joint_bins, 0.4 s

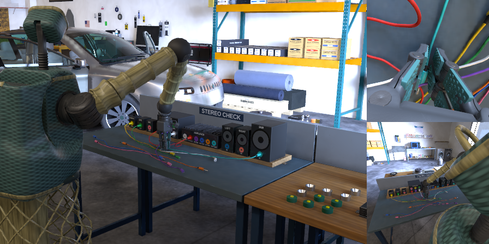R joints 125 27 29 106 -63 -45 -35, 724 -191 21, 0 -1 -100, -100 7 0, 12. Torso joints 668. Camera -1292 -1556 711, 83 51 -22, 53 -85 1

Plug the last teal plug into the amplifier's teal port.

133 138 121 130 127 127 119 15 128
